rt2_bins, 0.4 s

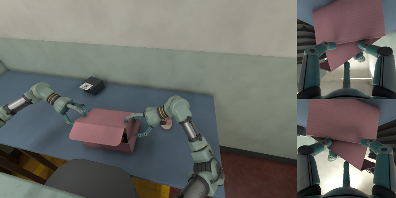R 446 -59 144, -19 83 -53, -95 -3 31, 85, tips 0 -51 147, 42 24 147, -45 25 147. L 434 217 144, -12 -84 -53, 95 7 -31, 68, tips 0 42 146, 33 -19 145, -41 -23 147. Base. Camera 81 -241 721, 68 19 -71, 23 -97 -4

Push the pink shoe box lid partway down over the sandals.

0 125 128 128 126 128 130 91 128 123 128 134 132 128 123 131 127 123 127 128 128 128 129 81 128 136 128 136 123 129 120 124 128 128 128 128
